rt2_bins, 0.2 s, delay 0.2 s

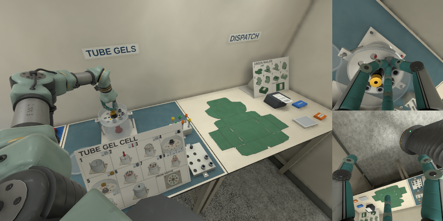R 306 -464 1344, 0 0 -100, 0 100 0, 142, tips 0 -82 147, 71 41 147, -71 41 147. L 458 660 1026, 10 13 -99, 86 49 16, 5, tips 0 17 145, 7 -4 146, -6 -2 146. Base. Head 33 40. Camera 91 41 1550, 64 42 -64, 54 -84 0

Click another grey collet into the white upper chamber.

0 128 128 128 128 128 128 0 128 128 128 128 128 128 128 128 128 129 128 132 128 128 128 255 128 132 130 134 125 131 122 125 131 128 128 128 128 128
